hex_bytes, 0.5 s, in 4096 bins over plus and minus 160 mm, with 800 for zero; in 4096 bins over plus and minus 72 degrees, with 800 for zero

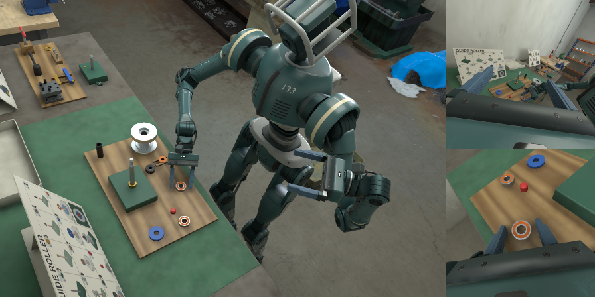R 8 1069 808, 3 67 -74, -100 0 -5, 58. L 295 672 593, -96 7 26, 25 -6 97, 110. Base. Camera 1095, 11 72 69, 99 -15 0

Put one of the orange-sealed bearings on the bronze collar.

800800800800800800EB0800800800800800800000800800800
